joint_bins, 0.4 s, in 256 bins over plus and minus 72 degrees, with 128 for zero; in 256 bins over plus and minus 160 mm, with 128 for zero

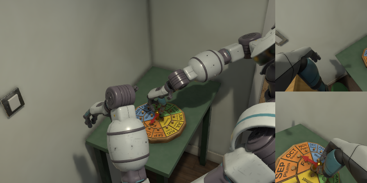R joints 75 58 -76 119 33 -68 68, 649 -214 94, 0 0 -100, 100 1 0, 11, tips 22 36 153, 23 80 155, 9 54 89. L joints 58 27 -19 122 28 -112 32, 673 188 315, 0 0 -100, -100 0 0, 119, tips 21 14 152, 30 -130 154, 6 -130 154. Torso joints 511. Base. Camera 45 870 1205, 43 -66 -62, -86 -50 -8

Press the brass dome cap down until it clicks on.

137 129 131 135 137 118 127 56 128 119 128 128 136 127 128 128 129 128 128 128 128 128 128 128 255 128 128 128 128 128 128 128 128 128 128 128 128 128
